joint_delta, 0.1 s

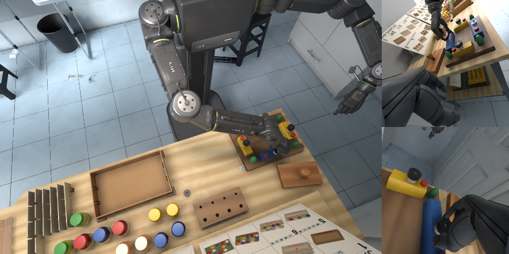R joints 70 4 -94 69 65 -41 13, 535 139 41, 0 0 -100, 52 85 0, 20, tips 13 18 104, 14 65 106, 6 37 62, -8 34 56, -18 33 50. L joints 79 76 -104 71 137 -56 -85, 472 468 75, 0 0 -100, -51 86 0, 26, tips 13 -12 105, 13 -65 105, 5 -37 62, -8 -33 55, -18 -33 50. Torso joints 677. Base. Camera 695 -290 845, -42 14 -90, 33 94 -1

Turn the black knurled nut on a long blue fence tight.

R501534507508519504468499t500499500i499496500m500500500l500500500 L503503500508495503506500t500501500m500500500r500500500l500500500 B500500500
